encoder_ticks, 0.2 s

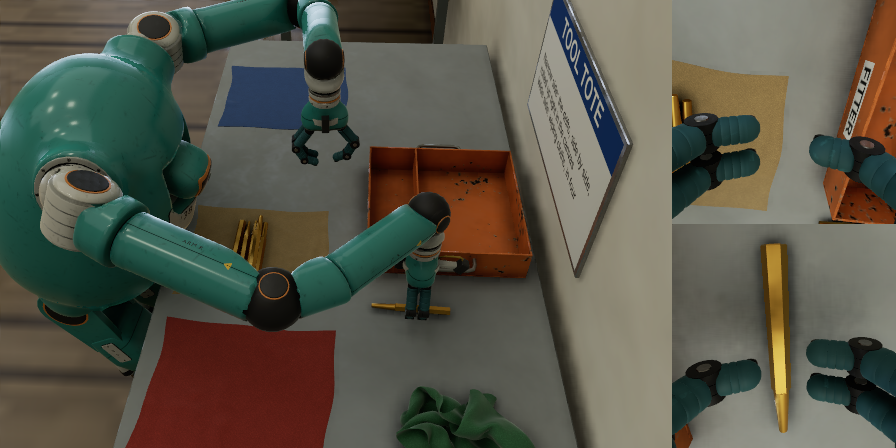R joints 87 42 -59 70 77 -92 136, 593 -160 30, -1 0 -100, -3 -100 0, 26, tips 0 -22 130, 12 21 131, -12 21 131. L joints 98 55 -60 116 -84 98 89, 410 100 153, 0 0 -100, 100 9 0, 28, tips 0 24 130, 12 -22 131, -12 -22 131. Torso joints 440. Base. Camera 483 -935 1022, -4 70 -71, 100 5 0
3041,2527,1376,2844,2922,996,3594,26,0,-22,130,12,21,131,-12,21,131,3162,2674,1361,3373,1092,3164,3059,28,0,24,130,12,-22,131,-12,-22,131,440,0,0,2048

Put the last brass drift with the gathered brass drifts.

3030,2523,1374,2842,2914,1006,3599,26,0,-22,130,12,21,131,-12,21,131,3162,2674,1361,3374,1093,3164,3059,29,0,24,130,12,-22,131,-12,-22,131,440,0,0,2048
